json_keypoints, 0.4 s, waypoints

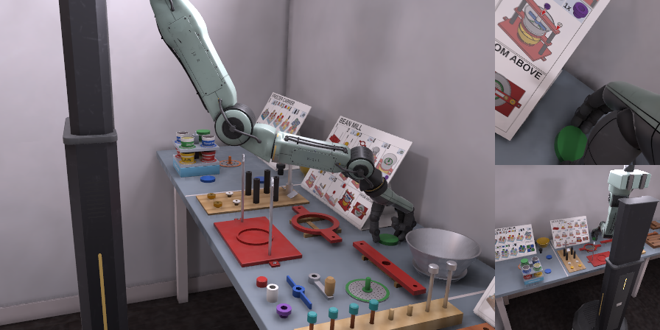R 668 -207 19, 0 0 -100, 100 -4 0, 53, tips 19 19 149, 30 91 149, 8 91 149, -13 48 78. Base. Camera -120 -1259 600, 31 91 -29, 95 -32 2
{"arm": {"points": [668.3, -207.0, 138.5, 631.5, -205.7, 18.5, 704.8, -208.8, 18.5], "thumb": [19.3, 18.9, 148.5], "index": [30.2, 91.3, 149.5], "middle": [8.1, 91.3, 149.4], "ring": [-13.5, 48.3, 78.2]}, "base": [0.0, 0.0, 0.000]}

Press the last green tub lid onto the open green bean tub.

{"arm": {"points": [666.3, -204.4, 170.5, 637.8, -203.4, 50.5, 694.9, -205.9, 50.5], "thumb": [19.6, 25.0, 147.9], "index": [30.3, 88.1, 149.9], "middle": [8.1, 88.3, 149.5], "ring": [-13.5, 48.3, 72.9]}}
